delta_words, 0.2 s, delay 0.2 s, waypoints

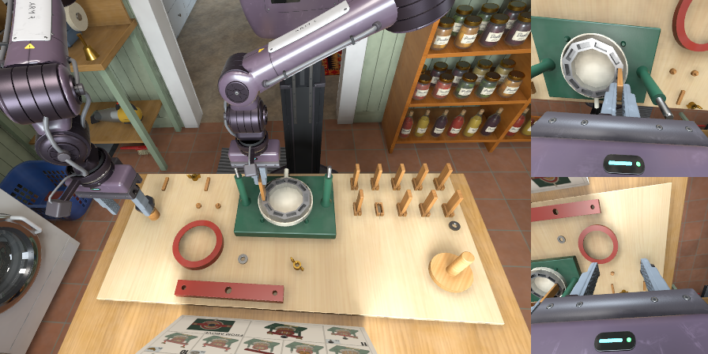R -337 485 312, 0 100 0, -99 0 11, 65. L -76 576 436, 0 100 0, -100 0 9, 8. Base. Camera 728, -9 79 61, 99 11 0

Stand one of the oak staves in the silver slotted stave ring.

R right 0 tipaway 0 L down 20 away 2 close 8 B500500500
